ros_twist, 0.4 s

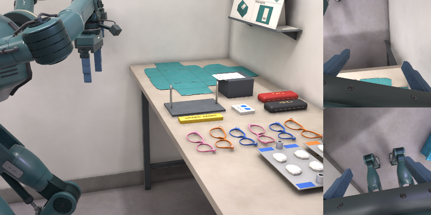R 352 22 192, 0 0 -100, 0 -100 0, 110. L 200 667 187, 1 -1 -100, 2 100 -1, 110. Base. Camera 657 -1009 484, -9 93 -36, 100 9 -1

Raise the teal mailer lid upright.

right_twist: {linear: {x: 0.000, y: 0.000, z: 0.000}, angular: {x: 0.00, y: 0.00, z: 0.00}}
right_gripper: {position: 0.110}
left_twist: {linear: {x: 0.104, y: -0.071, z: -0.091}, angular: {x: -0.27, y: -0.12, z: -0.54}}
left_gripper: {position: 0.110}
cmd_vel: {linear: {x: 0.000, y: 0.000}, angular: {z: 0.000}}
